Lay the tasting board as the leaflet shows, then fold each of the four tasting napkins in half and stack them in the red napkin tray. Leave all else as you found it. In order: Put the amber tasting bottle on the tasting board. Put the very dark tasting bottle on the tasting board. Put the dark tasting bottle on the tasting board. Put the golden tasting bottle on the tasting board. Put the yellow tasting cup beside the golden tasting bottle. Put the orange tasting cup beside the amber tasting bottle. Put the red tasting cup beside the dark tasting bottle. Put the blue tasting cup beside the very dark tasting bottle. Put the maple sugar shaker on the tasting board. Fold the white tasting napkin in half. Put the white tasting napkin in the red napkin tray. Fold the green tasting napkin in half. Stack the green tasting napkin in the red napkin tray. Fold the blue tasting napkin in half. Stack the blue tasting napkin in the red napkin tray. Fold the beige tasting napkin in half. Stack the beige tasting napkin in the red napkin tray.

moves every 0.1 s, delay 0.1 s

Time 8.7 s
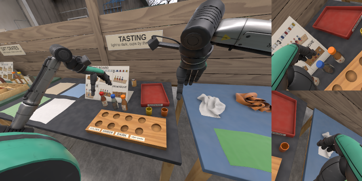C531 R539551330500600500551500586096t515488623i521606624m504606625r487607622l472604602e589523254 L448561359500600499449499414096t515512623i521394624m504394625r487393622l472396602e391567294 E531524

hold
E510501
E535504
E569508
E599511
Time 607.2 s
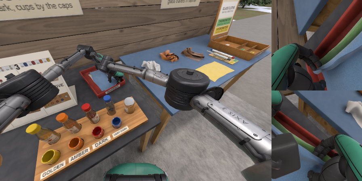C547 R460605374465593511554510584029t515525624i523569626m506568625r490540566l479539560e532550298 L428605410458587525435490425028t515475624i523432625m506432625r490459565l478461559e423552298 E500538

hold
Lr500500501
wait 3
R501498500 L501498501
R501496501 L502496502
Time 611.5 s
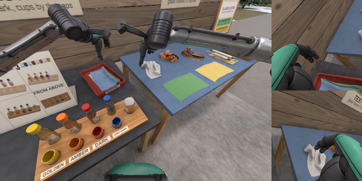C547 R509556359484592535515467593076t515501624i523592626m506592625r490540566l479539560e593529290 L460556369499594534484533407076t515499624i523408626m506408625r490459566l478461559e391545281 E500538

R535497504504492498500 L529498483503492493500
R528499504503493498500 L523499487502494494500
R515500503 L513500493
R504500501 L504500497500499499500
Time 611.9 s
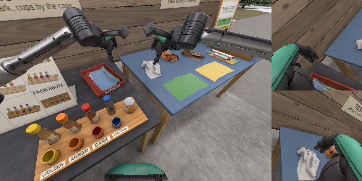C547 R523555361483591538502462593076t515501624i523592626m506592625r490540566l479539560e605531279 L472555362505592538499538408076t515499624i523408626m506408625r490459566l478461559e396547285 E500538

hold
L499500500
hold
hold
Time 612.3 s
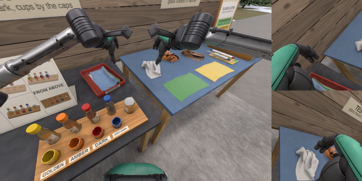C547 R525555361483591538501462592076t515501624i523592626m506592625r490540566l479539560e607531278 L473555362506592538500538408076t515499624i523408626m506408625r490459566l478461559e397547285 E500538

hold
R500499500 L500500500
hold
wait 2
B498501501
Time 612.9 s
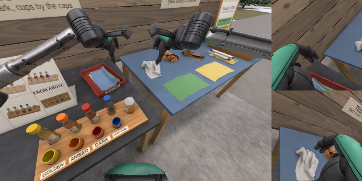C547 R525555361483591538501462592076t515501624i523592626m506592625r490540566l479539560e607531278 L473555362505592538500538408076t515499624i523408626m506408625r490459566l478461559e397547285 E500538

L500500500 B493506504
B485513508
B476520512
B469526516
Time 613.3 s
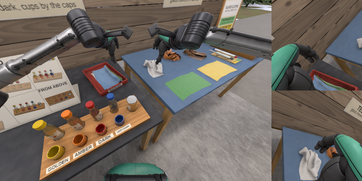C547 R525556361483591537501462593076t515501624i523592626m506592625r490540566l479539560e607531278 L473555362505592538500538407076t515499624i523408626m506408625r490459566l478461559e397547286 E500538

B464530518
B460532520
B458533521
B459533521
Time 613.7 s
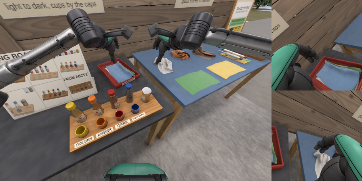C547 R525555361483591537501462593076t515501624i523592626m506592625r490540566l479539560e609531279 L473555362505592538500538408076t515499624i523408626m506408625r490459566l478461559e399547288 E500538

B461532520
B465529518
L501500501499500500500 B470524515
R502501501 Le499496500 B478518511
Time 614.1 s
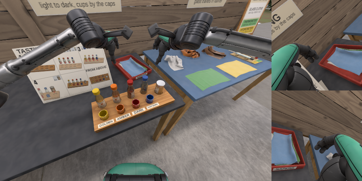C547 R525555361483591538501462592076t515501624i523592626m506592625r490540566l479539560e609531280 L473555362506592538500538408076t515499624i523408626m506408625r490459566l478461559e399547288 E500538

B486512507
hold
B498503501
L502501502 B499505502
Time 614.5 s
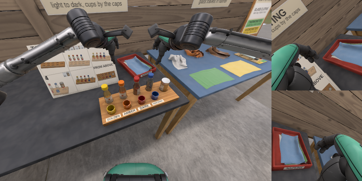C547 R525555361483591538501462592076t515501624i523592626m506592625r490540566l479539560e607531279 L473555362506592538500538407076t515499624i523408626m506408625r490459566l478461559e397546286 E500538

B498510503
B497514504
B496518504
B495521505
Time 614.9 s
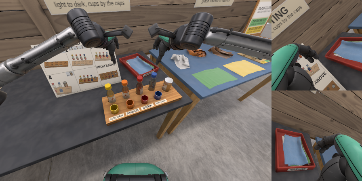C547 R525555361483591538501462592076t515501624i523592626m506592625r490540566l479539560e608531278 L473555362505593537500537407076t515499624i523408626m506408625r490459566l478461559e398546286 E500538

B494524507
B493528508
B492532509
B491535509
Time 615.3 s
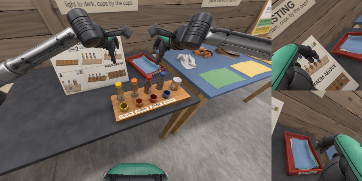C547 R525555361483591537501462593076t515501624i523592626m506592625r490540566l479539560e608531278 L473555362505593537500537407076t515499624i523408626m506408625r490459566l478461559e398546286 E500538

B491538510
B490542511
B489545513
B488547513
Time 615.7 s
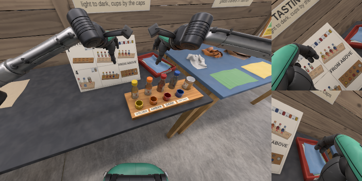C547 R525555361483591537501462593076t515501624i523592626m506592625r490540566l479539560e609531278 L473555362505593537500537407076t515499624i523408626m506408625r490459566l478461559e399546286 E500538

B488549513
B487551514
B487553515
B486555515
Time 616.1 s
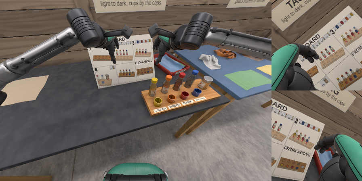C547 R525555361483591538501462593076t515501624i523592626m506592625r490540566l479539560e610531278 L473555362505593537500537407076t515499624i523408626m506408625r490459566l478461559e400546287 E500538

B486557515
B485558516
B485559517
B485560517
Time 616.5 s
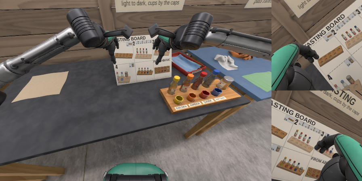C547 R525555361483591538501462593076t515501624i523592626m506592625r490540566l479539560e610531278 L473555362506593537500537407076t515499624i523408626m506408625r490459566l478461559e400546287 E500538

B485560516
B485560516
B485561516
B485561516
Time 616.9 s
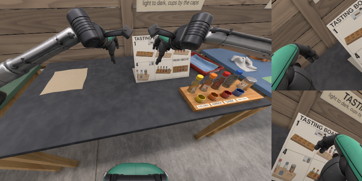C547 R525555361483591538501462593076t515501624i523592626m506592625r490540566l479539560e610531278 L473555362506593537500537407076t515499624i523408626m506408625r490459566l478461559e400546287 E500538

B485559517
B485558517
B485558516
B486557515
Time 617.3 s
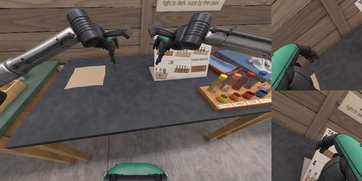C547 R525555361483591538501462593076t515501624i523592626m506592625r490540566l479539560e610531278 L473555362506593537500537407076t515499624i523408626m506408625r490459566l478461559e400546287 E500538

B486554515
B487552514
B487551514
B488549513
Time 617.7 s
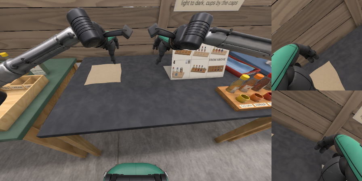C547 R525555361483591538501462592076t515501624i523592626m506592625r490540566l479539560e610531278 L473555362506593537500537407076t515499624i523408626m506408625r490459566l478461559e400546287 E500538

B488546513
B489543512
B490541511
B491538510
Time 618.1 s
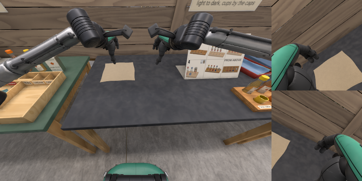C547 R525555361483591538501462592076t515501624i523592626m506592625r490540566l479539560e609531278 L473555362506593537500537407076t515499624i523408626m506408625r490459566l478461559e399546286 E500538

B492534509
B493531508
B493528508
B494524507
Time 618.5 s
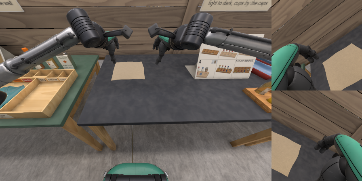C547 R525555361483591538501462592076t515501624i523592626m506592625r490540566l479539560e608531278 L473555362506593537500537407076t515499624i523408626m506408625r490459566l478461559e398546286 E500538

B495520505
B496516504
B497512504
B498508503
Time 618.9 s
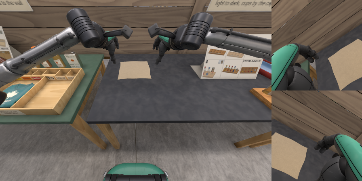C547 R525555361483591538501462592076t515501624i523592626m506592625r490540566l479539560e608531278 L473555362506593537500537407076t515499624i523408626m506408625r490459566l478461559e398546286 E500538

B499505501
hold
hold
hold
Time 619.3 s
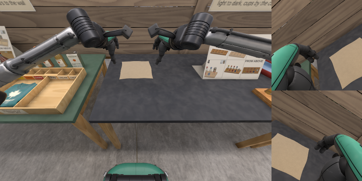C547 R525555361483591538501462592076t515501624i523592626m506592625r490540566l479539560e607531278 L473555362506593537500537407076t515499624i523408626m506408625r490459566l478461559e397546286 E500538

R500505505499500500500 L500505505499500500500
R499511512498500500500 L500511511498500500500
R499518519496500500500 L500518516496500500500
R500522522495500500500 L500522520495500500500
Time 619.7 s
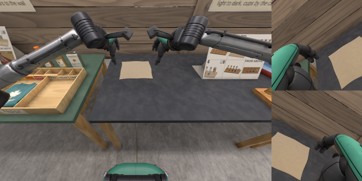C547 R524558365483592536501464593076t515501624i523592626m506592625r490540566l479539560e606532279 L473558365506593535500535406076t515499624i523408626m506408625r490459566l478461559e397547286 E500538

R501524522495500500500 L500525521495501500500
R501525521495500500500 L501526519495501500500
R500525520494500500500 L500525518495500500500
R499525519494501500500e488504510 L500525517494500500500
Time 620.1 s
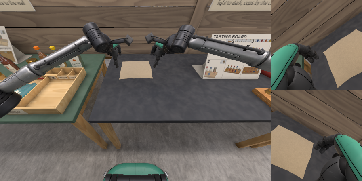C547 R525569374483595527500472596076t515501624i523592626m506592625r490540566l479539560e601535284 L474569373506596527499528404076t515499624i523408626m506408625r490459566l478461559e401550288 E500538

R500525518494501500500e487504510 L500526516494500500500
R500526517493500500500e486506510 L500527515494500500500
R500527515493500501500e486507510 L500527515493500500500
R500527514493500501500 L500527513493500500500
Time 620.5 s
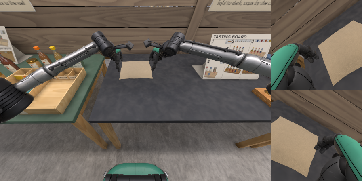C547 R525581381483597517501483598076t515501624i523592626m506592625r490540566l479539560e595537288 L473581380505598518499518402076t515499624i523408626m506408625r490459566l478461559e406553291 E500538

R500527513493500500500 L500527512493500500500
R500527512493500500500 L500528512493500500500e514502506
R500529511492500500500 L500529510492500500500
R500530510492501500500 L500529509492500500500
